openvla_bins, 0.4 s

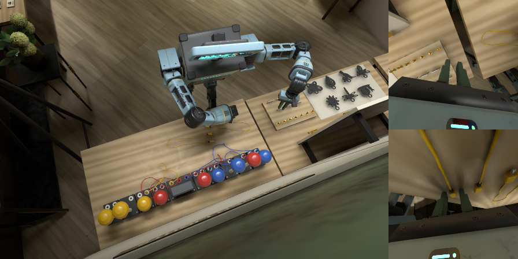R 103 -75 1520, -67 20 71, -10 93 -35, 28. L 558 -142 1366, -9 51 85, -96 -27 6, 16. Base. Camera 2208, 5 -35 -94

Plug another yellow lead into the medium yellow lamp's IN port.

128 127 126 128 129 129 0 128 128 128 128 128 128 37 128 128 128
